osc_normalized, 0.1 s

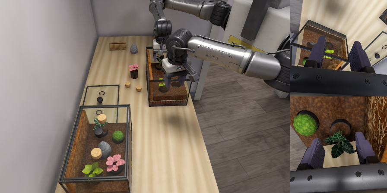R 410 -268 141, 0 0 -100, 87 -50 0, 61. L 566 30 246, 0 0 -100, 97 -25 0, 48. Base. Camera 976 468 739, -38 -61 -70, -85 53 0

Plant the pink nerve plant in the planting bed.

[0.005, -0.009, 0.134, -0.004, -0.010, -0.014, -0.70, 0.000, 0.000, 0.000, 0.000, 0.000, 0.000, -0.02, 0.000, 0.000, 0.000]
